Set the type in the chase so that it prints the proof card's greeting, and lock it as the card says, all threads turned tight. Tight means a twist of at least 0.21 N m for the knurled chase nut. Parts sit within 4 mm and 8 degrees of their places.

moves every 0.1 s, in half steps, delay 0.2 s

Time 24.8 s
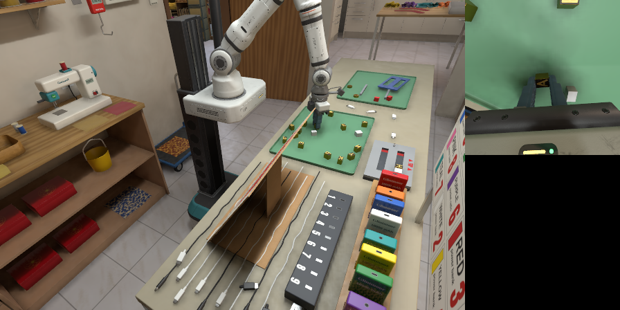C536 R581660507500600500514500401022e549514519

R512450481500518500500
R525438460500536500500
R545448431500558500500
R558470410500574500500
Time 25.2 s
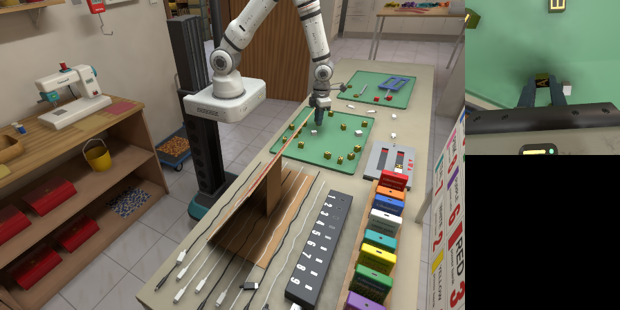C536 R582653505500600500506500400021e545511520

R567490397500582500500
R569498396500584500500
R567498397500584500500
R567498397499584498500
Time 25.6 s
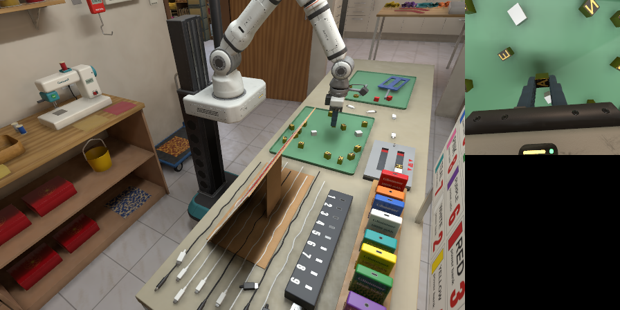C536 R595647486500600501455500411021e544513514

R567500397499584498500
R567500397499584498500
R567498397500584500500
R567498397500584500500
